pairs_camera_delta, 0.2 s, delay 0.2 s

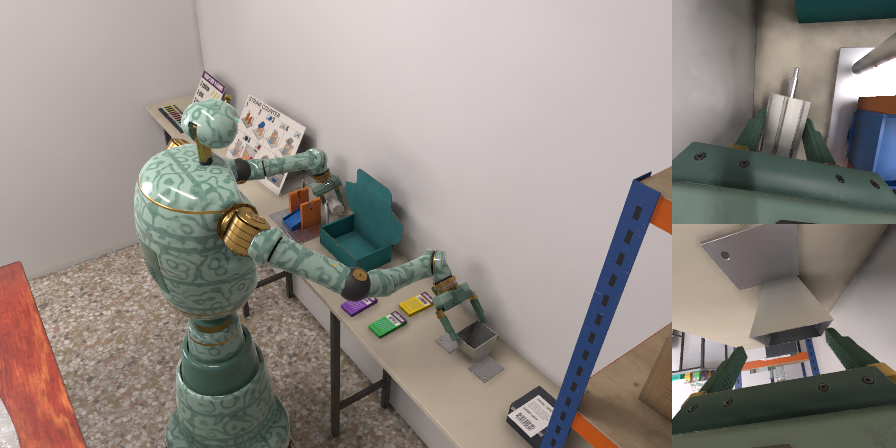R 382 299 1714, 45 89 -12, 81 -34 48, 110. L -6 -72 2325, 34 83 44, -87 45 -17, 49. Base. Camera 1344, 0 -81 -59

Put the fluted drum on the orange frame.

R: position x=+0 y=+0 z=+0 | L: position x=-12 y=-64 z=-53 rotation rx=+2.2 ry=+4.7 rz=-0.7 grip=-12 | base forward=+0 left=+0 turn_left=+0.0
